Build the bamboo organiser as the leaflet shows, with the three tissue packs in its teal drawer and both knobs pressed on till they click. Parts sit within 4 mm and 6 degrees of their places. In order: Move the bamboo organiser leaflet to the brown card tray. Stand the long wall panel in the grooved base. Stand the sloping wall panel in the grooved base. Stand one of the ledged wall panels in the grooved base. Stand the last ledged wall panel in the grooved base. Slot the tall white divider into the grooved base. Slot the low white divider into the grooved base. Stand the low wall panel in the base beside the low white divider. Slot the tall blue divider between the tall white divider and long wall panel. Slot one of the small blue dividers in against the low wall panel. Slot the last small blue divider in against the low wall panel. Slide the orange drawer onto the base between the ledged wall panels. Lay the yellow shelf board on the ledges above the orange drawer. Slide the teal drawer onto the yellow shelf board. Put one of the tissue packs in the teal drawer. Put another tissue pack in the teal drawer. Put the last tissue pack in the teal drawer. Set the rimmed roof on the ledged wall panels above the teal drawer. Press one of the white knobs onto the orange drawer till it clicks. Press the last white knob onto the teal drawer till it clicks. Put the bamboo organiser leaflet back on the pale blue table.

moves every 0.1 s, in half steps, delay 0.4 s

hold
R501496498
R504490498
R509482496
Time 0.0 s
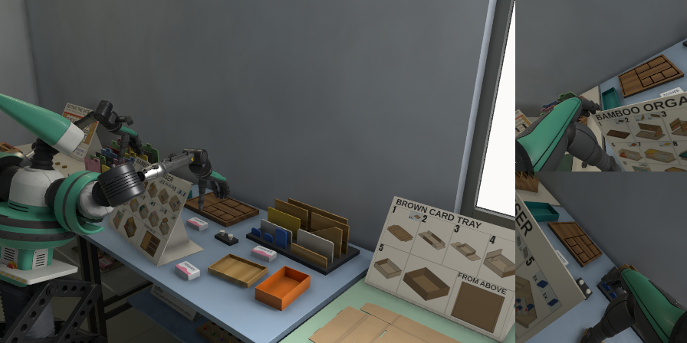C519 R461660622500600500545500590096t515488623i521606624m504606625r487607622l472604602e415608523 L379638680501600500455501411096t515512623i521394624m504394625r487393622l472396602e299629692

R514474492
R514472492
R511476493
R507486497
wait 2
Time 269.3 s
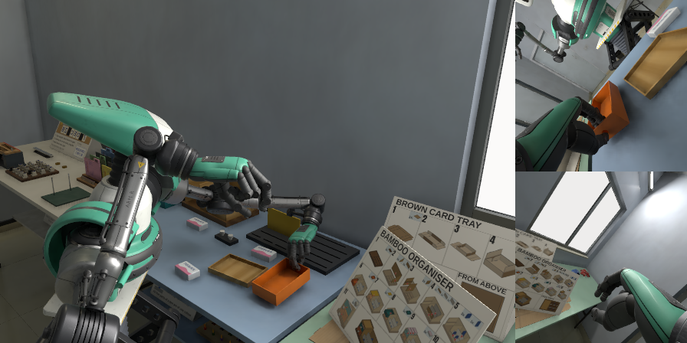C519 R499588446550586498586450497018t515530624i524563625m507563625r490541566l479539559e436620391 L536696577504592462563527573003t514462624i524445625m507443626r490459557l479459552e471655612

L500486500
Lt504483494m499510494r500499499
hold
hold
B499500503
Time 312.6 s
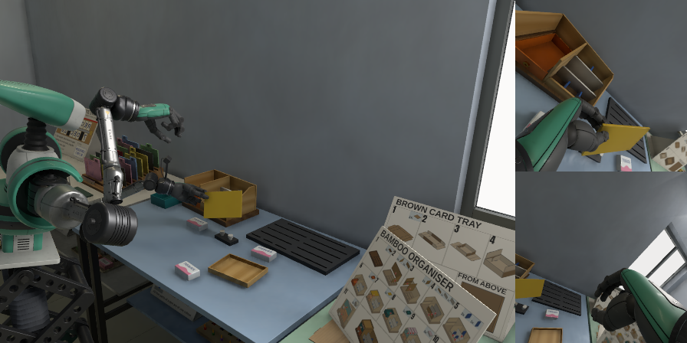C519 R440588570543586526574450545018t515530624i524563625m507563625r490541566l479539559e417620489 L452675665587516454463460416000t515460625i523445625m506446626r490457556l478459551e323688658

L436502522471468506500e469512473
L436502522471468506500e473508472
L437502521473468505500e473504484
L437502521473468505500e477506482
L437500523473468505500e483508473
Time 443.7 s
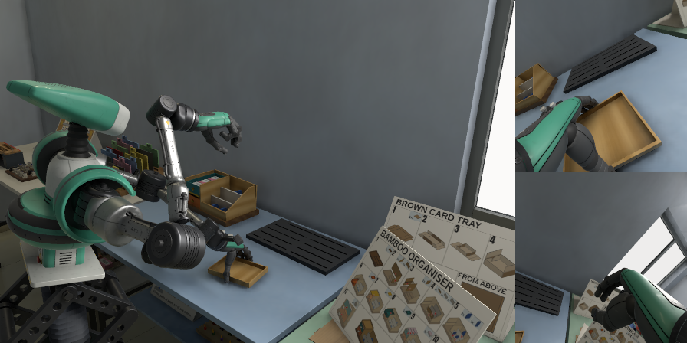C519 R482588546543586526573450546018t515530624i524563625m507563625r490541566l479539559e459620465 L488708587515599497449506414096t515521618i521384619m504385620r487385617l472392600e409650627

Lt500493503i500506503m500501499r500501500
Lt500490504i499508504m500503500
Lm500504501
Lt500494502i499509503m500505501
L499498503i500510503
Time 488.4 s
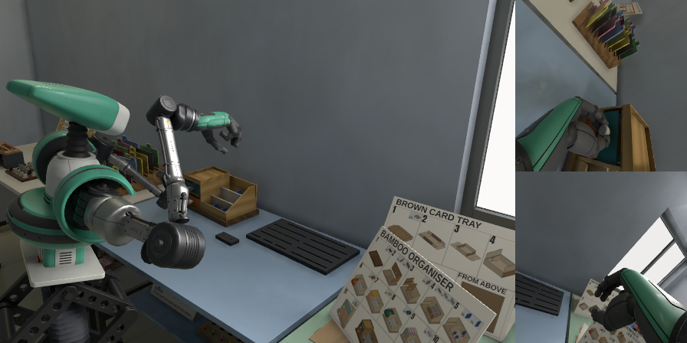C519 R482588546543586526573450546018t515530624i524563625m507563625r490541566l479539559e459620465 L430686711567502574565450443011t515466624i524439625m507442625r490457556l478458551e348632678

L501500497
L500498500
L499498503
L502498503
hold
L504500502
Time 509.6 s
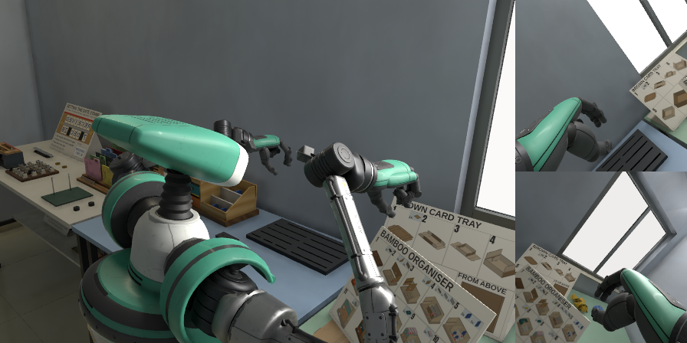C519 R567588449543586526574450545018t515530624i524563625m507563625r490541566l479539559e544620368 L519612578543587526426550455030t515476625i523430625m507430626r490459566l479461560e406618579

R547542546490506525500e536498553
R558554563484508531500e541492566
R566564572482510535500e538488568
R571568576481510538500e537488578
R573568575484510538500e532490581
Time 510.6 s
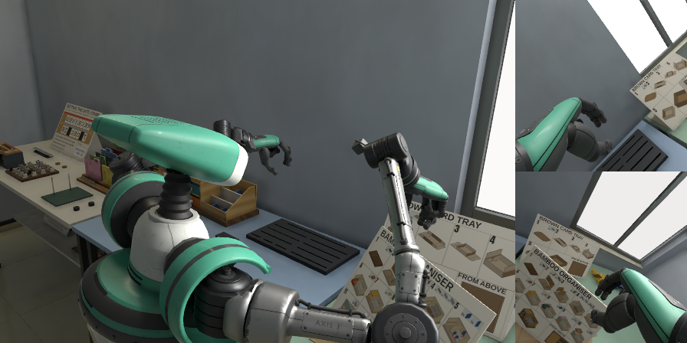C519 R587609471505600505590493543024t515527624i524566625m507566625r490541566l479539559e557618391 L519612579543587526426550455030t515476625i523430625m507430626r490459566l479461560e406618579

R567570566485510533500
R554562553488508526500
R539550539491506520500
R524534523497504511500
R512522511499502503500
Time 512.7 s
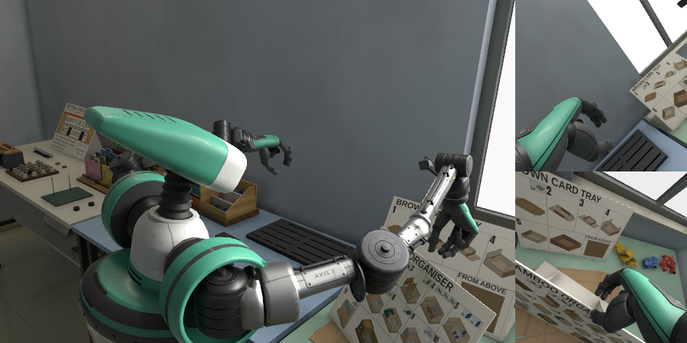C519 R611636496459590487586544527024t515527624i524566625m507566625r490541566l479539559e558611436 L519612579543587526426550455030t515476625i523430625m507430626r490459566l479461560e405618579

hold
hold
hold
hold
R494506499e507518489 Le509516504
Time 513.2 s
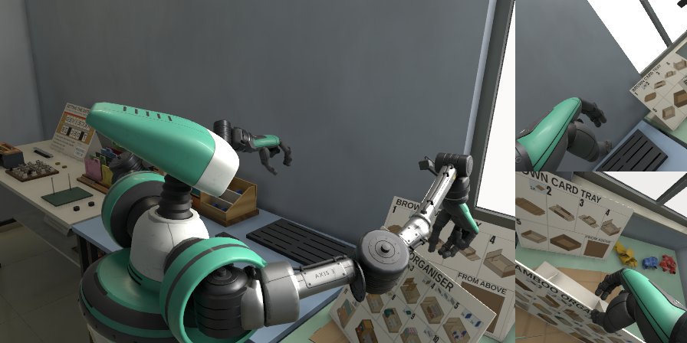C519 R611636496459590487586544527024t515527624i524566625m507566625r490541566l479539559e558611436 L519612579543587526426550455030t515476625i523430625m507430626r490459566l479461560e405618579

R489514495502500500500e512530478
R484532492502500500500
R478532490
R474544489502500500500
R475540492
R484532496
R490522498
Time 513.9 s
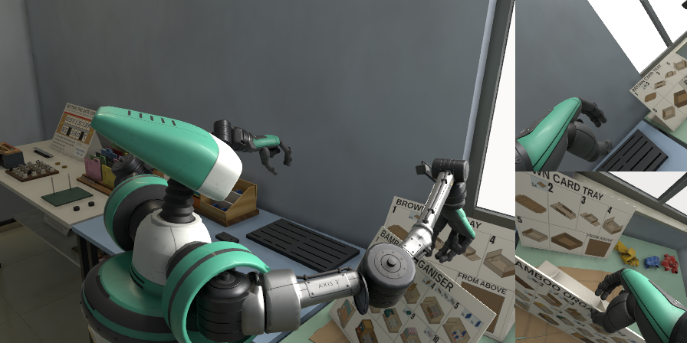C519 R609640495459590488586543528024t515527624i524566625m507566625r490541566l479539559e560616432 L520612579543587526426550455030t515476625i523430625m507430626r490459566l479461560e407620579

R496510499
hold
hold
Rt500504500i500499500m500497500
Rt500506500i500496500m500495500
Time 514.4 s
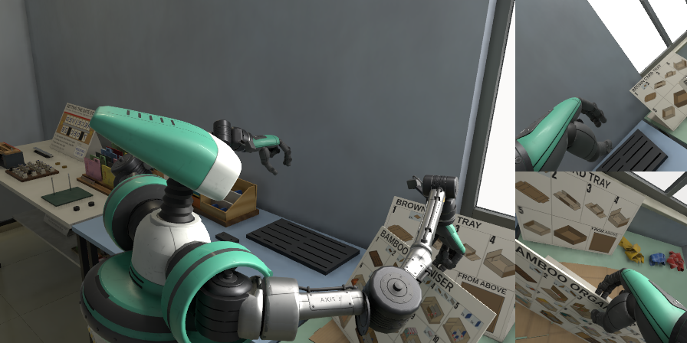C519 R605648494459590488586543528024t515527624i524566625m507566625r490541566l479539559e561624425 L519612579543587526426550455030t515476625i523430625m507430626r490459566l479461560e407620579

Rm500495500
Rt500505500i500496500m500495500
Rt500504500i500496500m500495500
Rt500504500i500496500m500494500
Rt500504500i500496500m500494500
Rt500504500i500496500m500494500
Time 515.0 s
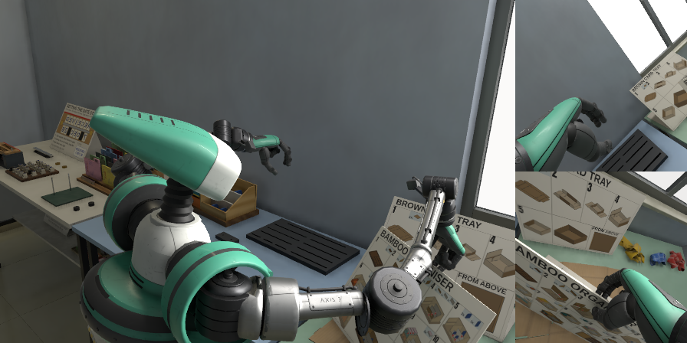C519 R605648494459590488586543528014t515533624i524563625m507561625r490541566l479539559e561624425 L519612579543587526426550455030t515476625i523430625m507430626r490459566l479461560e407620579

Rt500504500i500496500
Rt500501500i500496500m499499499
Ri500495500
Rt500500499i500495500
Rt501510497i499498499m500494498
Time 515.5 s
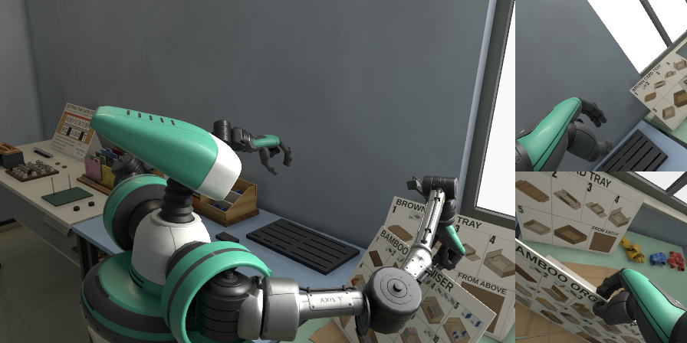C519 R605648494459590488586543528002t515538625i524557625m507554626r490541566l479539559e561624425 L519612579543587526426550455030t515476625i523430625m507430626r490459566l479461560e407620579

Rt502518494i498495497m500490496r500500497l501501498
Rt502524490i497492495m499488494
Rt502522491i498491496r500500497l501500497
Rr500500497l500500498
Rl500500498
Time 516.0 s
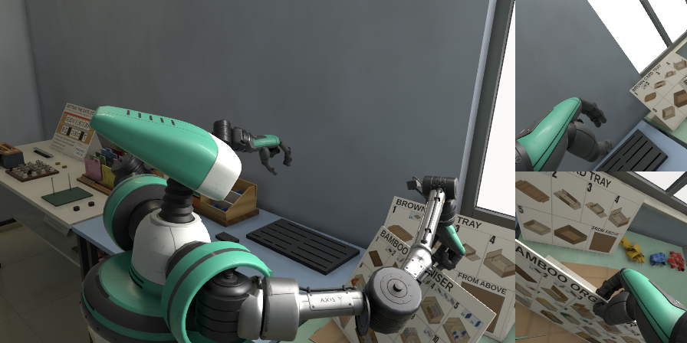C519 R605648494459590488586543528000t515539624i524553626m506553626r490541566l479539559e561624425 L519612579543587526426550455030t515476625i523430625m507430626r490459566l479461560e407620579

Rr500500497l500500498
hold
Rr500501497l500501498
hold
Rr500501498l500501498
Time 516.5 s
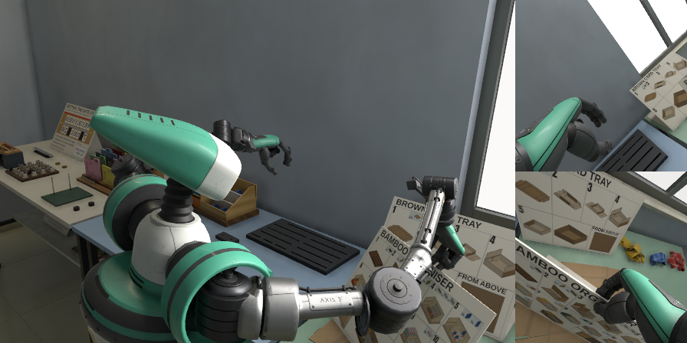C519 R604648494459590488586543528000t515541624i523553625m506553626r490540561l479540555e561624425 L519612579543587526426550455030t515476625i523430625m507430626r490459566l479461560e407620579

hold
Rr499501498l500501498
hold
hold
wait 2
R500500498
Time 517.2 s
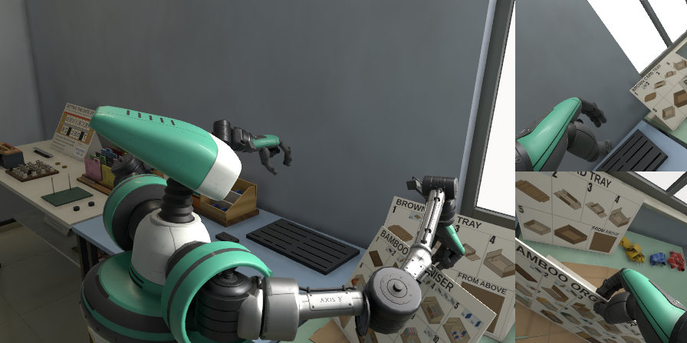C519 R604648494459590488586543528000t515541624i523553625m506553626r490542556l478541551e561624425 L519612579543587526426550455030t515476625i523430625m507430626r490459566l479461560e407620579

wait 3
R499498498
R495496497500500498500
R489492495501500496500
R481488493502500492500
R471484491505500489500
R464480489505500487500
R458478487506500485500
R454476484506500483500
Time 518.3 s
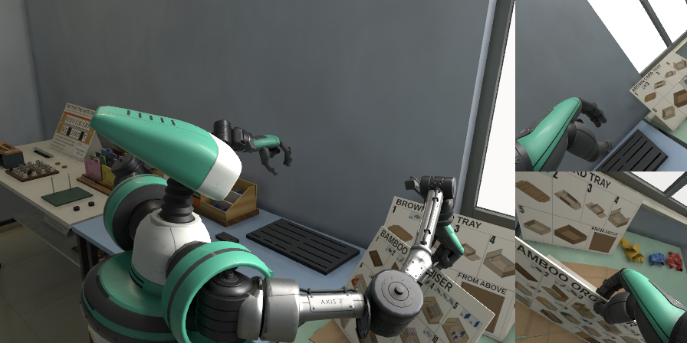C519 R604648493460591488586542528000t515541624i523553625m506553626r490542556l478542551e561625423 L519612579543587526426550455030t515476625i523430625m507430626r490459566l479461560e407620579

R452474484507500481500
R452468484505500481500e498494460
R458462485504500484500e499478465
R464456489503500488500e499466471
R473450491504500491500e499460479
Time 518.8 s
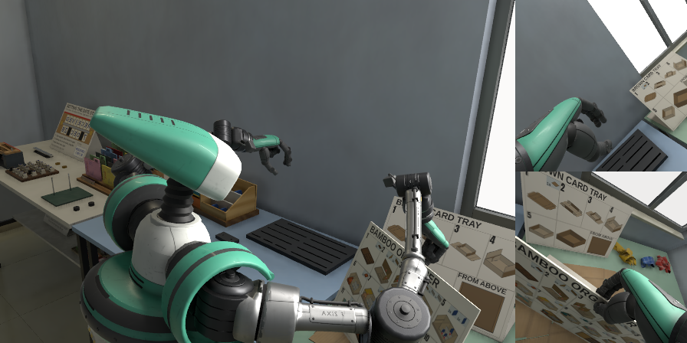C519 R595644491472596493591529530000t515541624i523554625m506553626r490542556l478542551e561627414 L519612579543587526426550455030t515476625i523430625m507430626r490459566l479461560e407620579

R483446496i498490495r500501500e499458489
R490450498500500498500e500464500
R496456499e499466504
R498468500t501520492e499472504
R500474500e498478500
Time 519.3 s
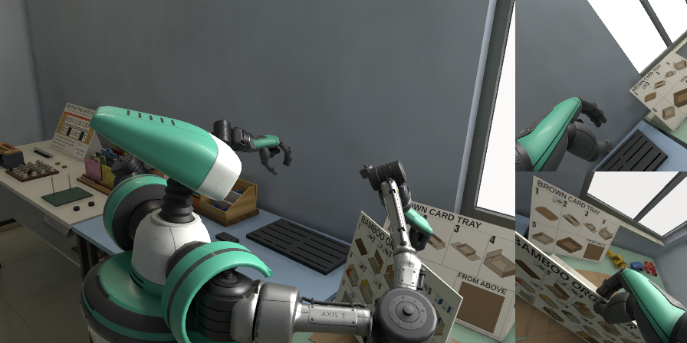C519 R586633487486599497594514531000t515541624i524554625m506553626r490542556l478542551e561622405 L519612579543587526426550455030t515476625i523430625m507430626r490459566l479461560e407620579

Re499488498
R500492498
hold
hold
hold
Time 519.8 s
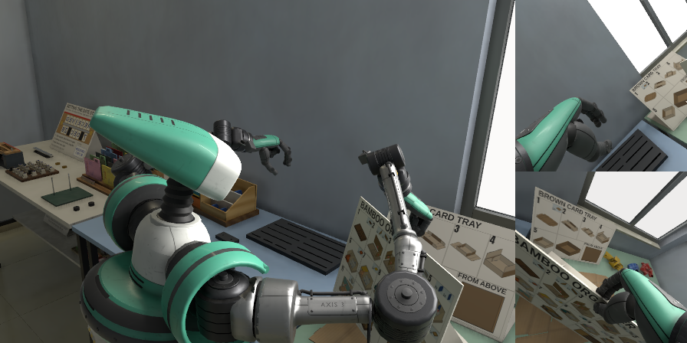C519 R585625487487599497594514531000t515541624i524553625m506553626r490543556l478542551e561614405 L519612579543587526426550455030t515476625i523430625m507430626r490459566l479461560e407620579

hold
B499503501
B498507502
R498496501500500498500 B497511503
B496515505
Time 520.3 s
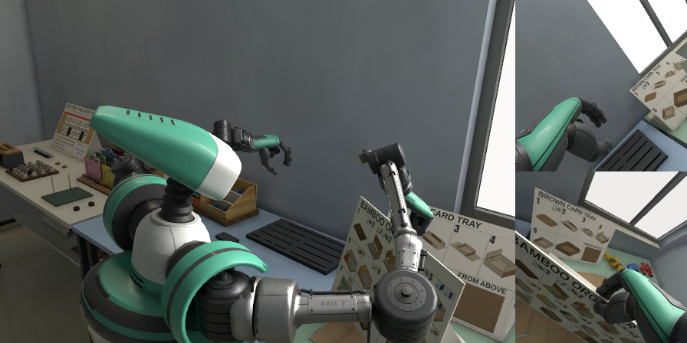C519 R585625487487599497594514531000t515541624i524553625m506553626r490543556l478542551e560613405 L519612579543587526426550455030t515476625i523430625m507430626r490459566l479461560e407620579

B495519506
R498498501 B494522507
B493525508
B492529509
B491533510
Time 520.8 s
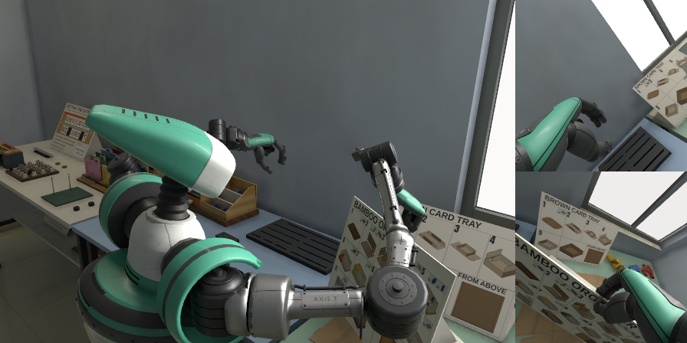C519 R581625492487599497594513532000t515541624i524553625m506553626r490543556l478542551e558613409 L514612583542587526426550454030t515476625i523430625m507430626r490459566l479461560e403620582

B490537511
B489540512
B488542513
B487545514
B487547515
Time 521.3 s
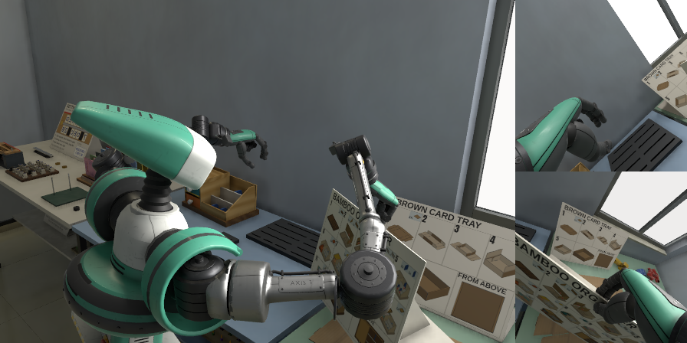C519 R569625506487599497593513535000t515541624i524553625m506553626r490543556l478542551e549614421 L500612595542587528428550452030t515476625i523430625m507430626r490459566l479461560e389620590

B486550516
B486552517
B485554517
B484556517
B483557518
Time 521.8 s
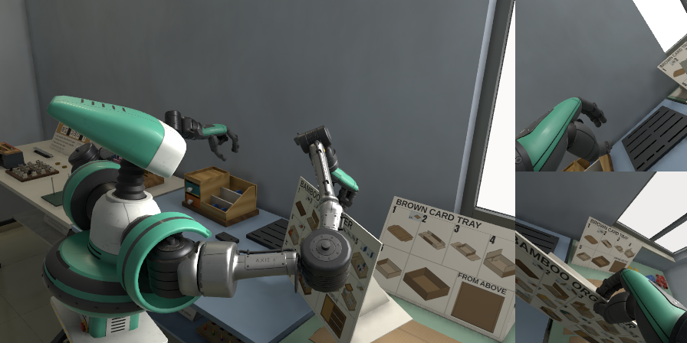C519 R549625528488599496591513539000t515540624i524553624m506553626r490543556l478542551e534614441 L476612613540587530430550449030t515476625i523430625m507430626r490459566l479461560e366620602

B484559518
B483559519
B483561518
B483561519
B483561519
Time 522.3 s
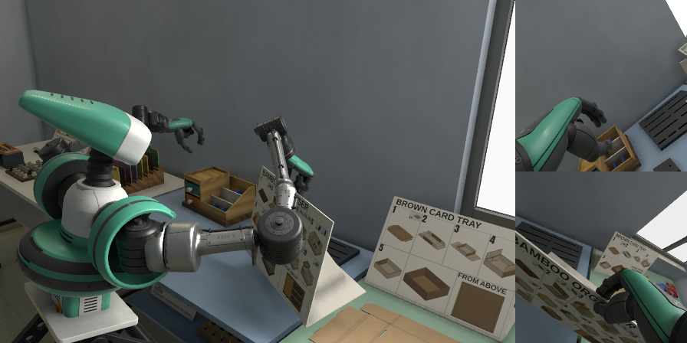C519 R523625553488599495589513545000t515540624i524553624m506553626r490543556l478542551e514614466 L445612634538587532433550445030t515476625i523430625m507430626r490459566l479461560e336620616

B482561519
B482561519
B483561519
B483560519
B484559518
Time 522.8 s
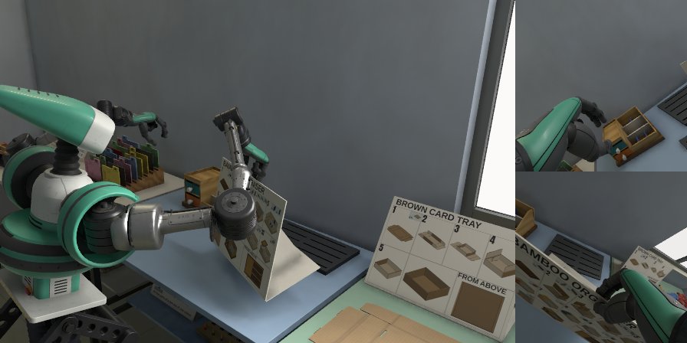C519 R493625580488599495585513550000t515540624i524553624m506553626r490543556l478542551e489614492 L409612655536587534437550440030t515476625i523430625m507430626r490459566l479461560e302619630

B484557518
B484556518
B484555517
B485553516
B486551516
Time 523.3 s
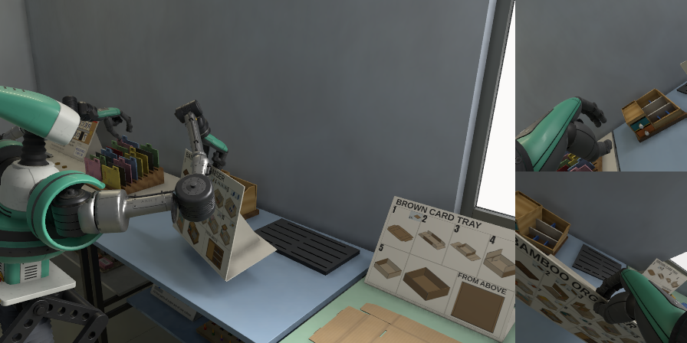C519 R461625604489599494582513556000t515540624i524553624m506553626r490543556l478542551e463614515 L373612673534587537441550436030t515476625i523430625m507430626r490459566l479461560e268620641

B487548515
B487546514
B488543513
B489540513
B490537512
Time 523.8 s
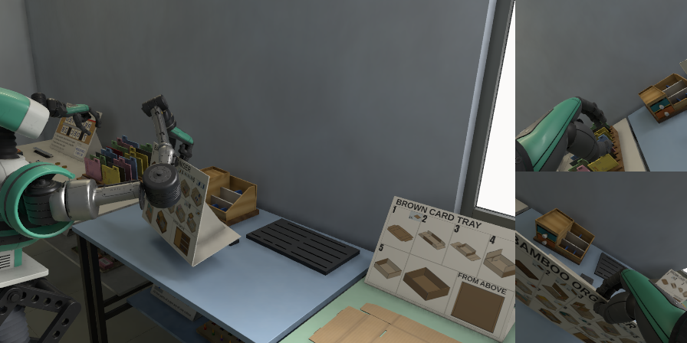C519 R432625623489599493578513561000t515540624i524553624m506553626r490543556l478542551e439614535 L339612687532587539445550433030t515476625i523430625m507430626r490459566l479461560e236619649

B490534511
B491531509
B493527508
B494523507
B495519506
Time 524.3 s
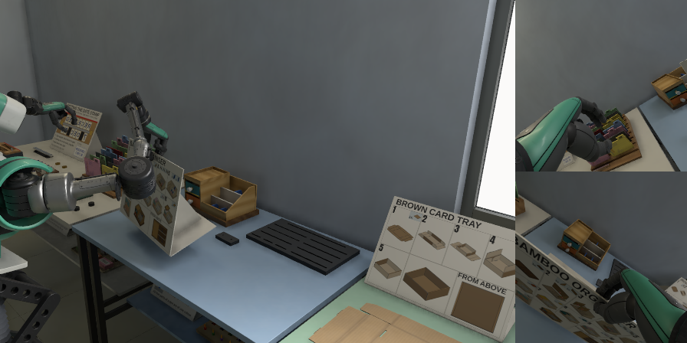C519 R409625637489599493576513564000t515540624i524553624m506553626r490543556l478542551e419614550 L313612696530587540448550431030t515476625i523430625m507430626r490459566l479461560e211619654

B495516505
B497513504
B498508503
B499504501
hold
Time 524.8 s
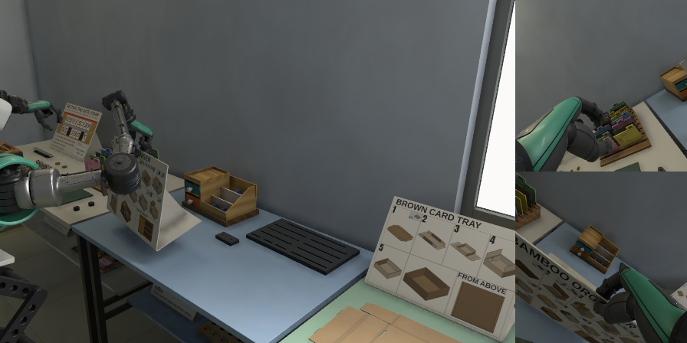C519 R395625644489599492574513566000t515540624i524553624m506553626r490543556l478542551e406614558 L298612702529587541450550429030t515476625i523430625m507430626r490459566l479461560e196620656

hold
hold
hold
hold
R500504500
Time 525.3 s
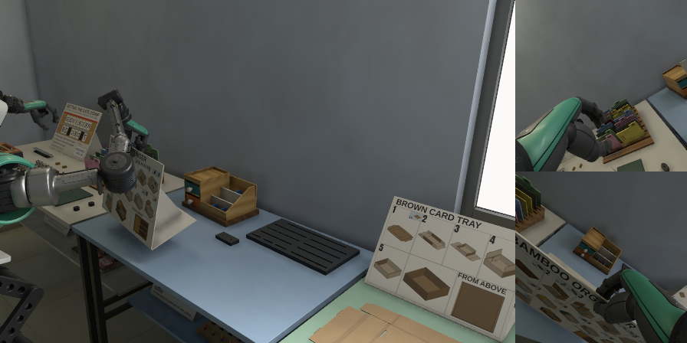C519 R391625646489599492574513566000t515540624i524553624m506553626r490543556l478542551e402614561 L294612703529587541450550429030t515476625i523430625m507430626r490459566l479461560e191620657

R502512501500502500500
R503526505
R503536510498504499500
R503540510
R501538508498504499500i497489495
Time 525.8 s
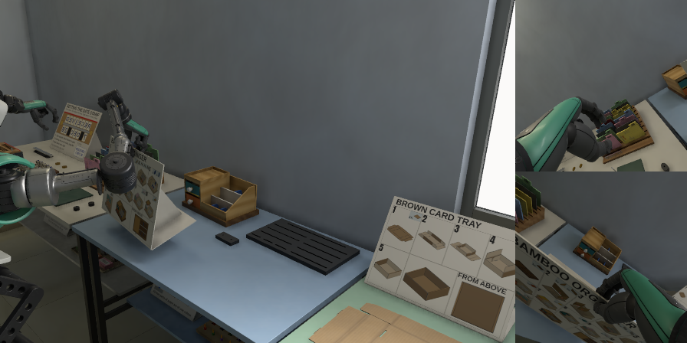C519 R391626646489599492574513566000t515540624i524553624m506553626r490543556l478542551e403614561 L294612703529587541450550429030t515476625i523430625m507430626r490459566l479461560e191619657

R501530506
R499520504501502498500
R500508503
hold
hold
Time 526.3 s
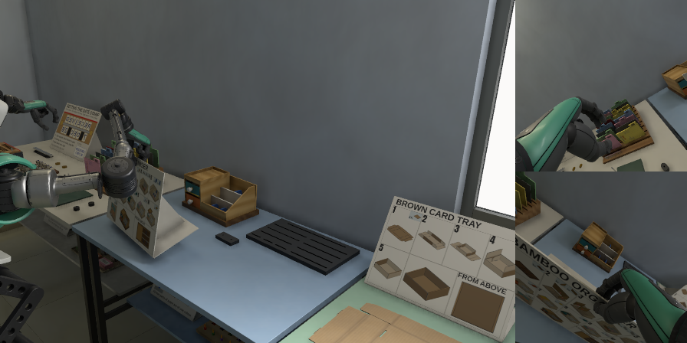C519 R392635648490599491576513564000t515540624i524553624m506553626r490543556l478542551e403617561 L294612703529587541450550429030t515476625i523430625m507430626r490459566l479461560e191620657

hold
hold
hold
R498496499
hold
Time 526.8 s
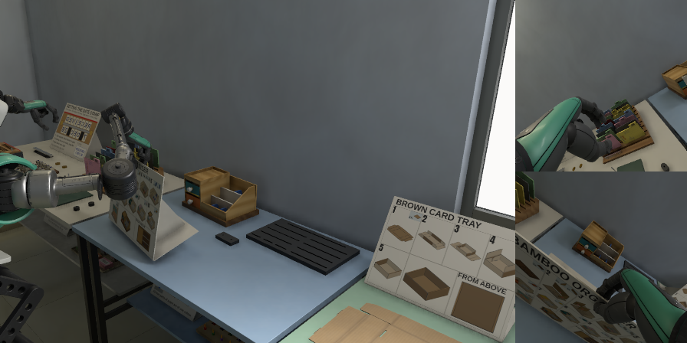C519 R392637648490599492576513564000t515540624i523553624m506553626r490543556l478542551e403619561 L294612703529587541450550429030t515476625i523430625m507430626r490459566l479461560e191620657

hold
hold
R498498499
R498500499
R498502499
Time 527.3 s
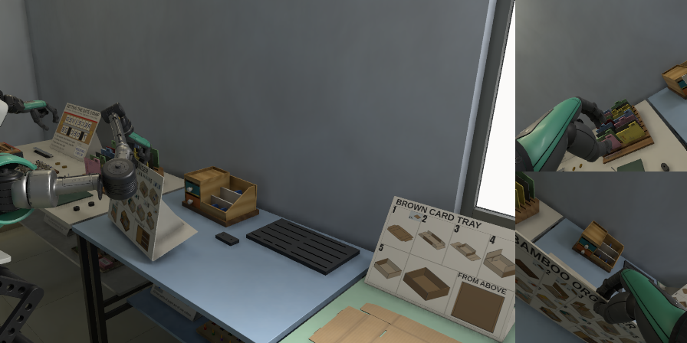C519 R392637648490599492576513564000t515540624i523553624m506553626r490543556l478542551e403619561 L294612703529587541450550429030t515476625i523430625m507430626r490459566l479461560e191620657

R500502500
R500502500
R500504500
R498504499
R498504499
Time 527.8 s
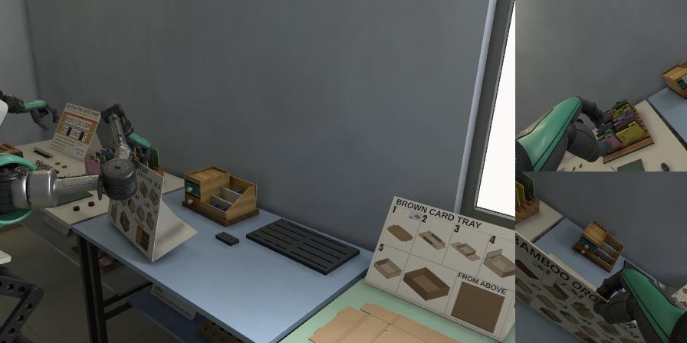C519 R392638648490599492576513564000t515540624i523553624m506553626r490543556l478542551e403619561 L294612703529587541450550429030t515476625i523430625m507430626r490459566l479461560e191620657

R498504499
R500504500
R500504500
R500504500
R498504499
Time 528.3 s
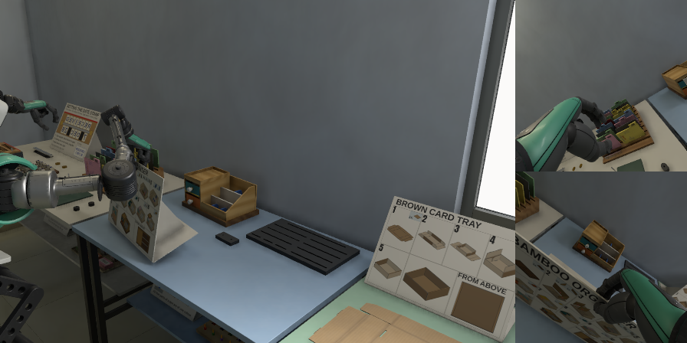C519 R392639648490599492576512564000t515540624i523553624m506553626r490543556l478542551e403619560 L294612703529587541450550429030t515476625i523430625m507430626r490459566l479461560e191620657

R498502499
R498502499
R500504500
R500504500
R500498500
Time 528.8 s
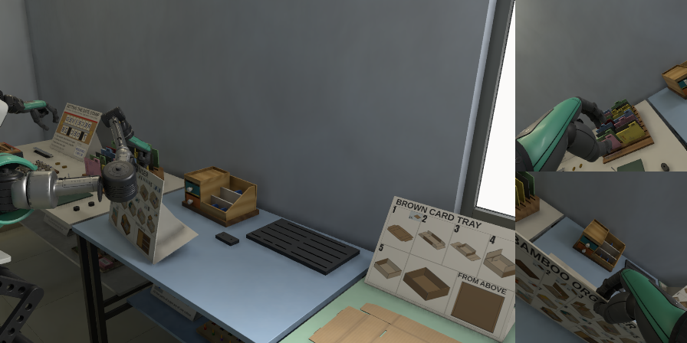C519 R392641648490599492576513564000t515540624i523553624m506553626r490543556l478542551e403620560 L294612703529587541450550429030t515476625i523430625m507430626r490459566l479461560e191620657

hold
hold
Rt500521492i498489496
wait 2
R503500502498500503500
R511502509496500505500
R520506516494500508500
R530508521491500511500
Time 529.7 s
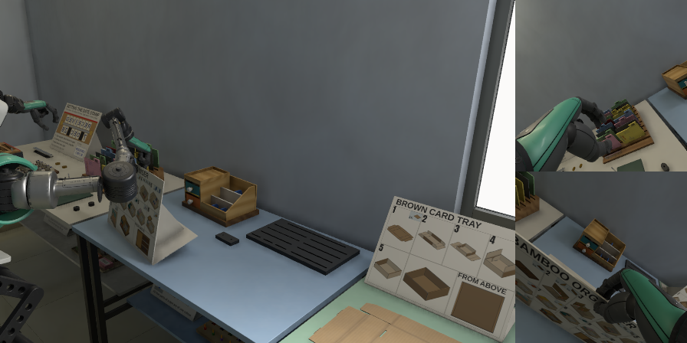C519 R392641649490599492576513564000t515541625i524553625m506553626r490543556l478542551e403621560 L294612702529587541450550429030t515476625i523430625m507430626r490459566l479461560e191620657

R534512524490500513500
R536514528490500513500
R535514527490500513500
R531514525490500513500
R528514522491500511500
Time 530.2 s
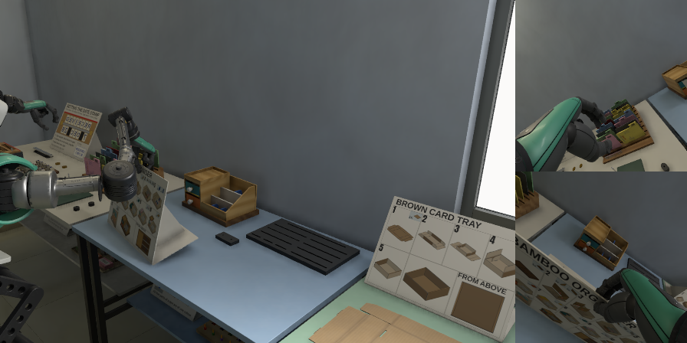C519 R396642651485598488575519563000t515541625i524553625m506553626r490543556l478542551e402621563 L294612702529587541450550429030t515476625i523430625m507430626r490459566l479461560e191619657

R524514519493500509500t501521491i496488495
R520512516494500508500
R517510511495500506500
R515508510496500505500i499489495
R511506509498500503500
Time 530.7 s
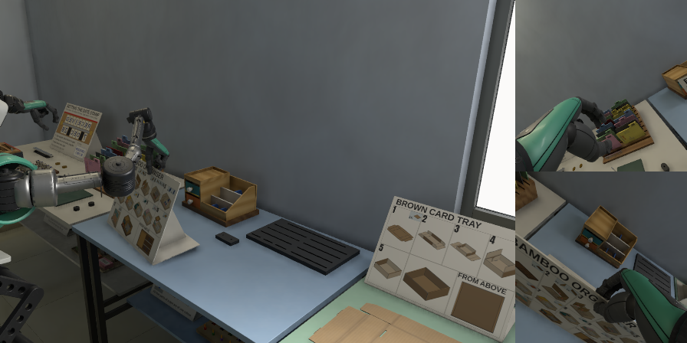C519 R404646658473594479572534560000t515541625i524553625m506553626r490543556l478542551e399620572 L294612703529587541450550429030t515476625i523430625m507430626r490459566l479461560e191620657

R509504507498500503500
R506502505
hold
hold
Ri497489495m500490495
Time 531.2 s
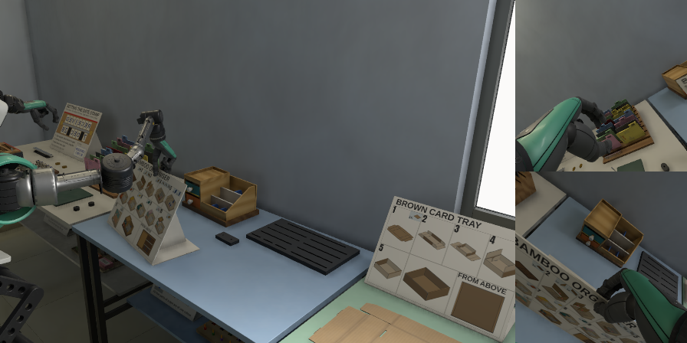C519 R408649661468591474570541559000t514541624i523553625m506553626r490543556l478542551e396620577 L294612702529587541450550429030t515476625i523430625m507430626r490459566l479461560e191620657

hold
hold
R500502500t500511496i499494498m499495498
Rt499500500i501500500m499500500
Rt500499500i500501500m499501500
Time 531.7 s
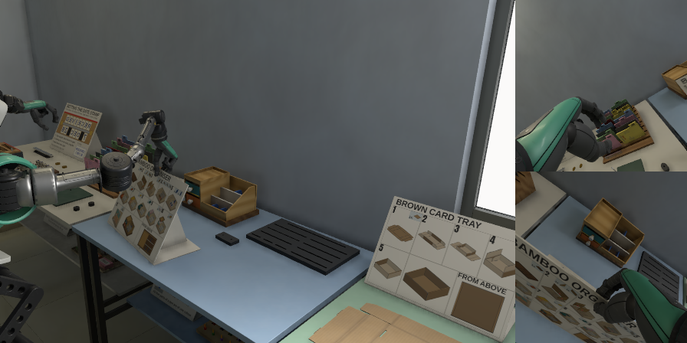C519 R408649661467591474569542559000t515540625i523553625m507553626r490543556l478542551e395620579 L294612702529587541450550429030t515476625i523430625m507430626r490459566l479461560e191619657

Rt500499500i500502500m500502500
Rt500499500i500502500m500502500
Rt500498500i500503500m500503500
Rt500492499i500509500m499509499r500499504l500499503
Rt501491499i500509500m499509499
Rt501494500i500506501r500497504l501498506
Rt500498500i500502500r500499505
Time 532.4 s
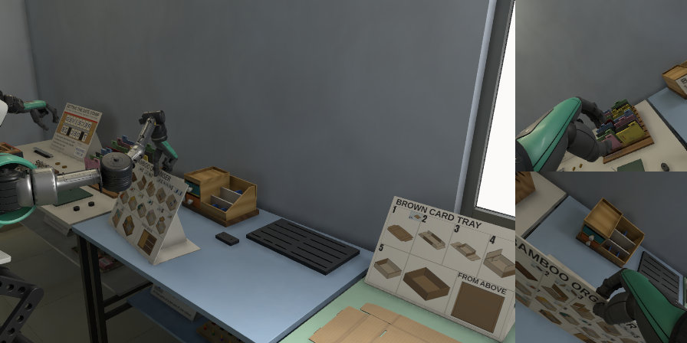C519 R408649661467591474569542559003t514537625i524555625m507555626r490543556l478542551e395620578 L294612702529587541450550429030t515476625i523430625m507430626r490459566l479461560e191620657

Rr500499505l500500503
Rr500500504l500500502
Rl500500502
hold
Rr500500501
